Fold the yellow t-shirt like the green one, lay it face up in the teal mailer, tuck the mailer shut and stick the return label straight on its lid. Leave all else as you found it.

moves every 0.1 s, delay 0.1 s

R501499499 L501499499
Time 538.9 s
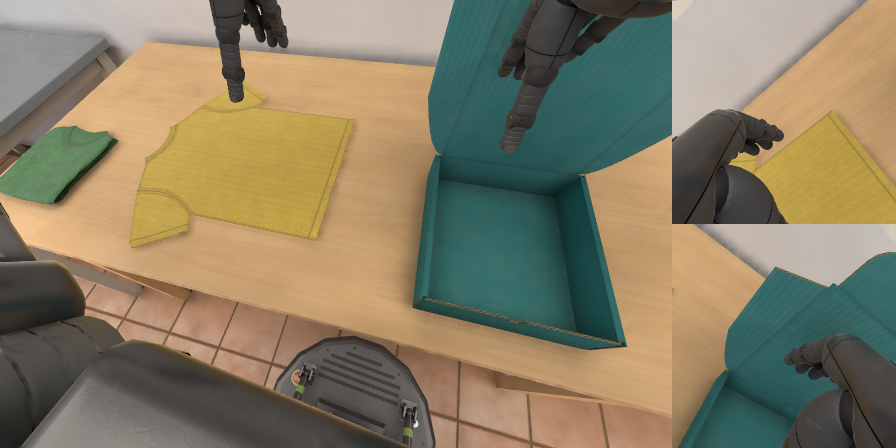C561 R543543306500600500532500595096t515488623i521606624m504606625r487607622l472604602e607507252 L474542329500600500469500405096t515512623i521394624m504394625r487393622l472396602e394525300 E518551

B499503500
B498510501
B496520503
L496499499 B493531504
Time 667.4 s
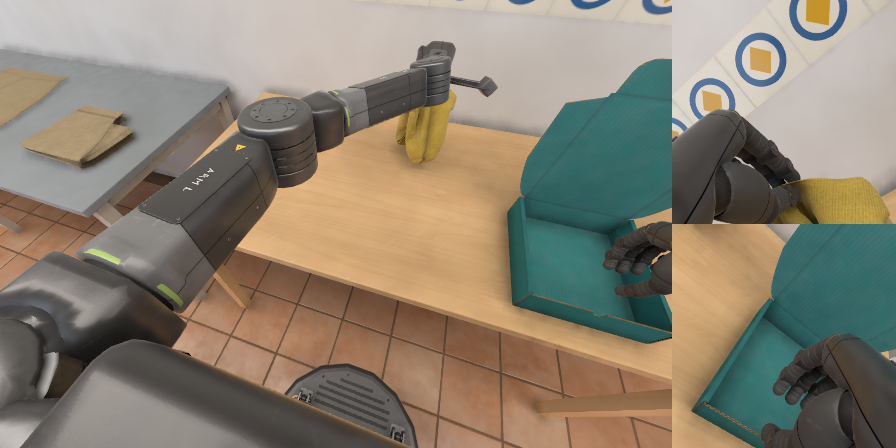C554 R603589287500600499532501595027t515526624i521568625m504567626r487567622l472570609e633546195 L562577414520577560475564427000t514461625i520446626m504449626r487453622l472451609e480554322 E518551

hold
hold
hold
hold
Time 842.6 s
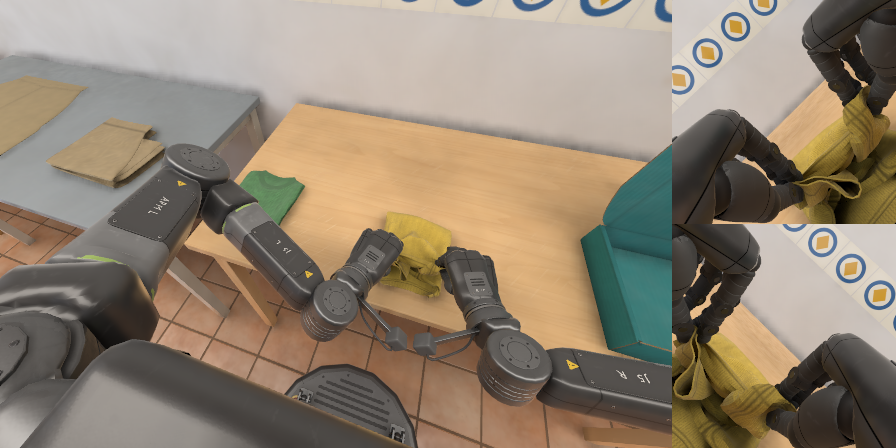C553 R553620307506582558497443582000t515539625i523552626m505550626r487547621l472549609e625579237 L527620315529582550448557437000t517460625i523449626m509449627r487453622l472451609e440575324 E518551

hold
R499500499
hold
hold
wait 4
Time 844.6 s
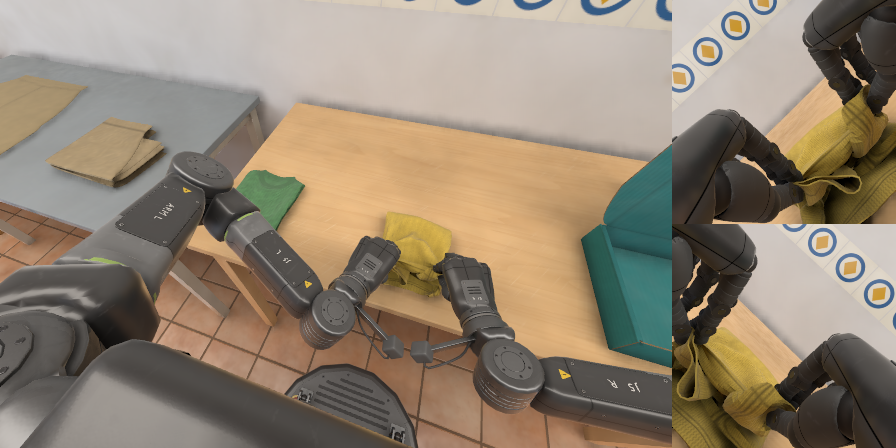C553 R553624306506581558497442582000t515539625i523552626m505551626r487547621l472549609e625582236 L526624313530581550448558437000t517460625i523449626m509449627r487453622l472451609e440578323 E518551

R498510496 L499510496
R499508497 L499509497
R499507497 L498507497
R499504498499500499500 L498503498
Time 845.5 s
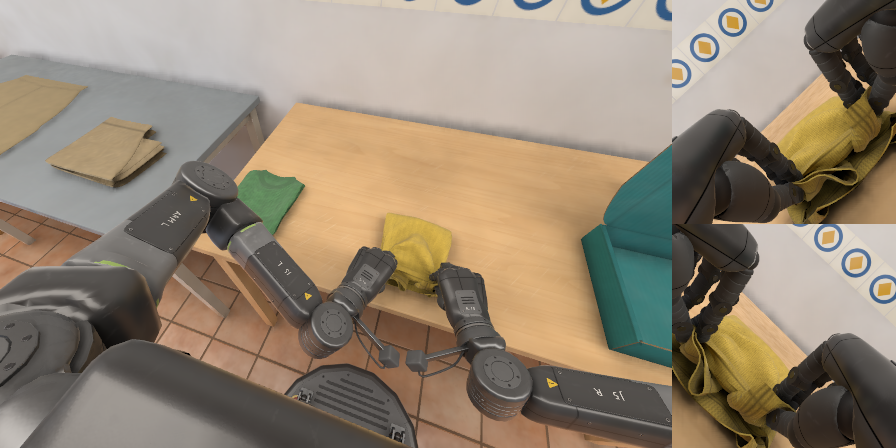C553 R552629304507582557496443582000t515539625i523552626m505551626r487547621l472549609e624584235 L526629312530581550448558437000t517460625i523449626m509449627r487453622l472451609e441581322 E518551

R500499501495499501500t502521490i497490496m499498497r500507501l499506501 L499499501495501503500t501477490i497509496m496505496r499494501l499494501
R500498501493498501500t500499498i499506500m499511500r499515501l498516501e504488504 L499498501493502504500t499500497i499493499m496492498r499485501l498487501
R500498500492497501500t500483500i499517499m499515500r499523500l500522500 L500498500492503505500t499516499i499482499m497482499r500477500l500478500
R499498500490497501500t500479501i499518499m500519501r500517500l501516499 L500498500492503505500t499521500i500483500r500483499l501482499
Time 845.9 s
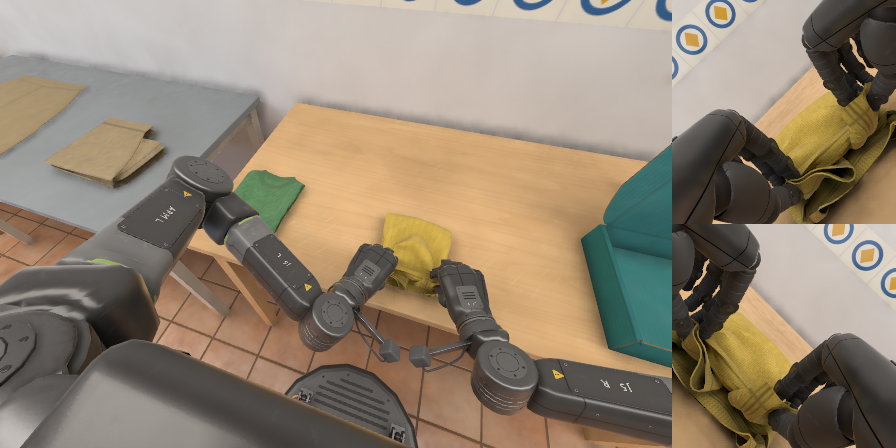C553 R552629304504587550495450587009t515536623i521560626m504560625r486562622l470564610e625580236 L526629312527587542444549434007t516463624i521441625m505441625r486438623l471437610e439577323 E518551

R499498500489497501500t500483501i499515499m500513500r501511499 L500498501491503505500i500486500m499487500r501490499e495484505
R499498501489497501500t500494500i500505499m500506500l501505499 L499499501491504506500t500507500i500494500r501496499l501495499
R500498500489496501500 L499498501490504506500t500501500i500498500
R500498500489496501500i500499500 L499499500490503506500r500499500
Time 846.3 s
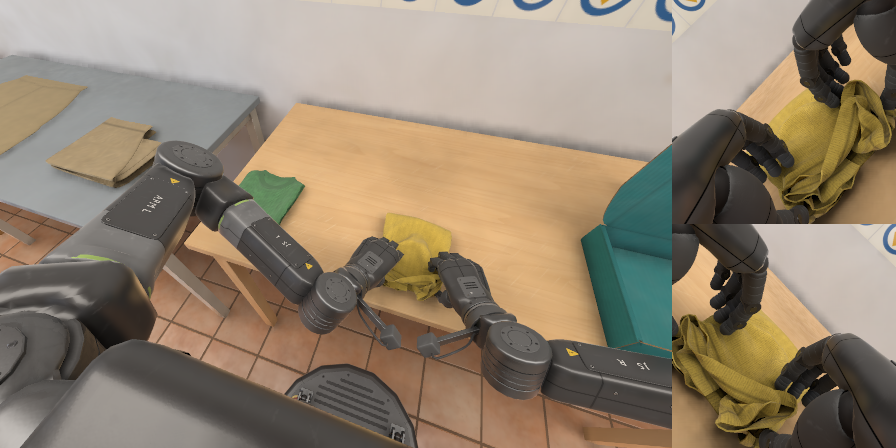C553 R552629304501593536491465593037t515521624i521573625m504572625r487573621l472574609e627574238 L525629312521593529437535431036t515479624i521428626m504428625r488428621l472425609e437571325 E518551

R500498500489497501500 L500498500491503506500
R500499501490497500500 L500499500492503506500
R500499501491497500500 L500499501492503505500e498484503
R500499501492498501500 L499499501493502504500
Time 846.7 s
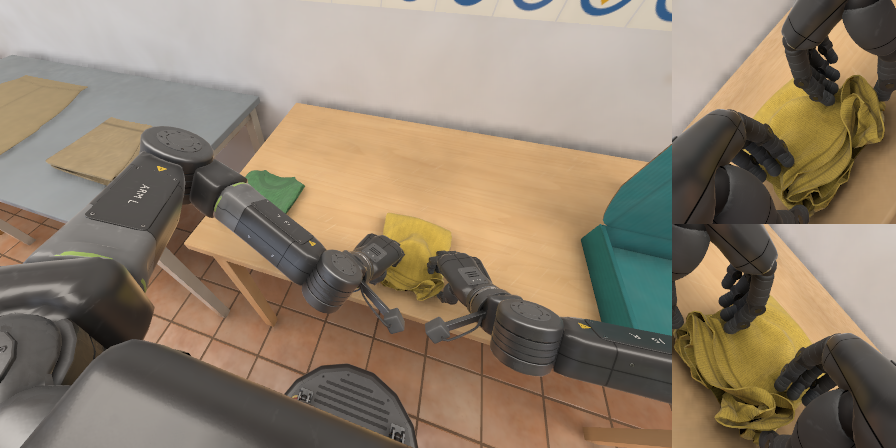C553 R552629304499598522487478597036t515521624i521572625m504572625r487573621l472575609e628569240 L525629311514598516431521431036t515479624i521428626m504428625r487428621l472425609e436565326 E518551

R499498500494498501500 L499498501495502503500
R499499499497499500500 L499499500497501502500
hold
hold
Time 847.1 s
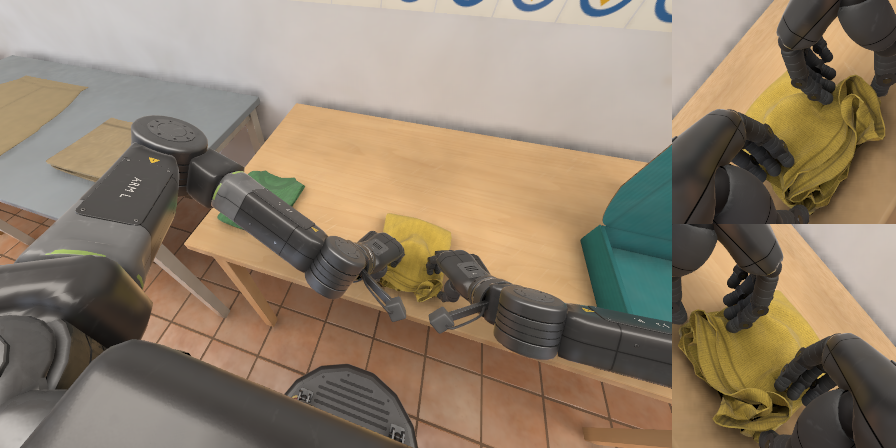C553 R552629304498599516486484598036t515521624i521572625m504572625r487573621l472575609e628567241 L525629311511599511429515431036t515479624i521428626m504428625r487428621l472425609e436563327 E518551

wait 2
R499499500498500501500 L500500499498500501500
R499499499495500502500 L500500498496501501500
R499499498494500502500 L499500498494501501500
R499500496493499502500e500491504 L498500497494500502500
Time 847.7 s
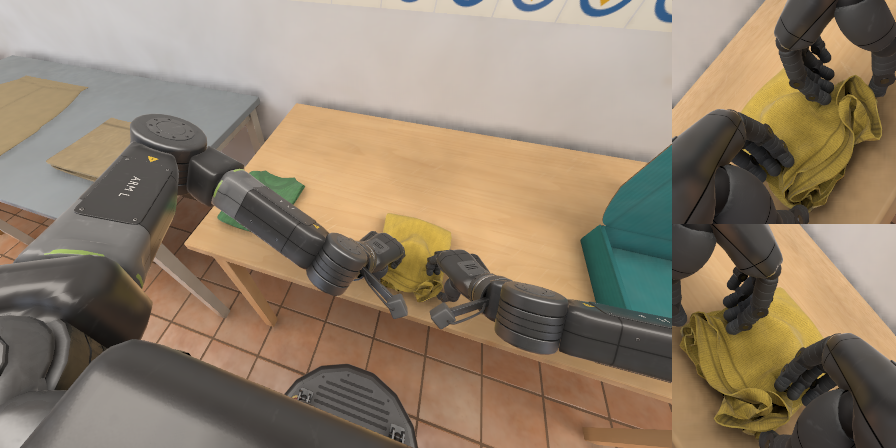C553 R552629303496599511486489598036t515521624i521572625m504572625r487573621l472575609e628566242 L525630311509599506429511431036t515479624i521428626m504428625r487428621l472425609e435562327 E518551

R498501493493499502500e501491503 L498500495493500502500
R497500492493500502500 L498500492493500502500
R496500489493500502500 L496500490493500502500
R495499486494500502500 L495500487494500502500
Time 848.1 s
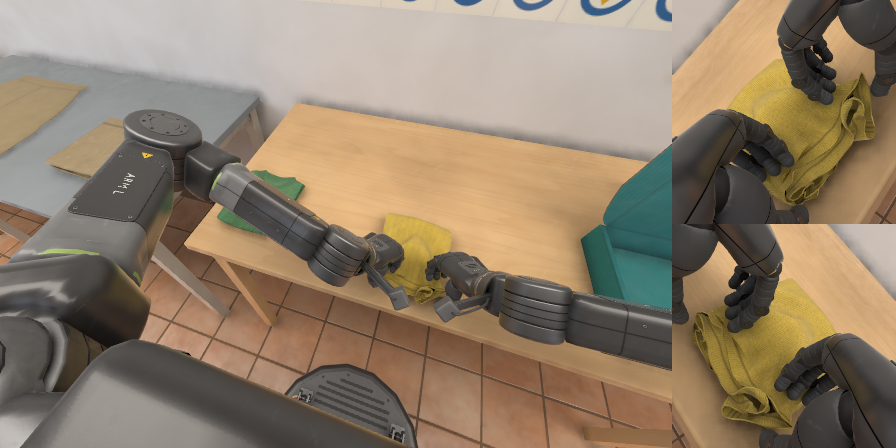C553 R551630299493600500486499599036t515521624i521572625m504572625r487573621l472575609e628563242 L524630307506600496429502430036t515479624i521428626m504428625r487428621l472425609e435560327 E518551

R494499484495500502500 L494500486495500502500e502498500
R494500483495500501500 L494500484496500502500e502498501
R494500483496500501500 L495499485496500501500e502499500
R495499485497500501500 L495499486497500501500
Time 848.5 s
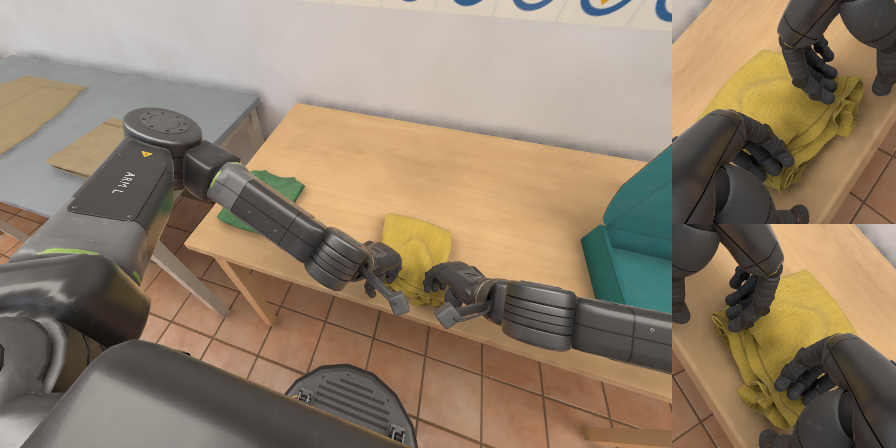C553 R548630293490599494485505599036t515521624i521572625m504572625r487573621l472575609e628563242 L522630301504599489429495430036t515479624i521428626m504428625r487428621l472425609e435560327 E518551

R497499491
L498499496
hold
hold
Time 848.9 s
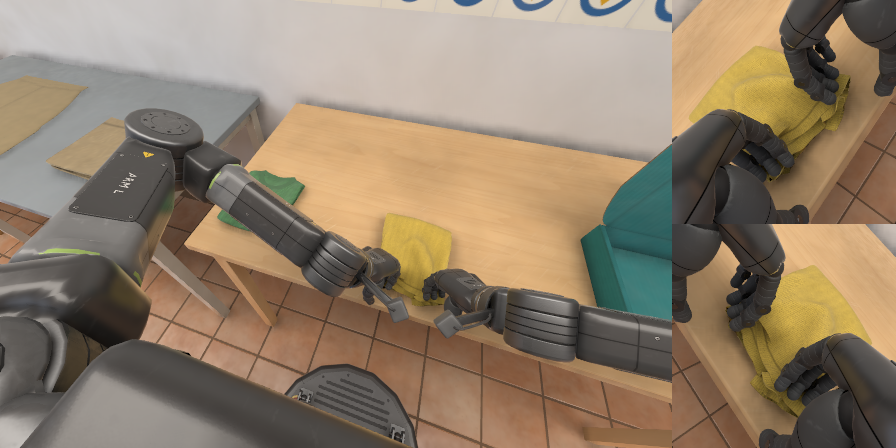C553 R548630290490599492486506599036t515521624i521572625m504572625r487573621l472575609e628563241 L521630299503599488429494430036t515479624i521428626m504428625r487428621l472425609e435560327 E518551

L500500500
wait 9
R500494499501501500500t500496500i500504500m500504500r500504500l500505500 L499493499501500499500t500503500i500497500m500497500r500496500l500497500
R500488499503501500500t500493500i500507500m500507500r500507500l501506500 L499487499502499498500t500507500i500493500m500493500r500493500l500494500
R501485499505502499500l500506500 L498484500504498497500l500494500
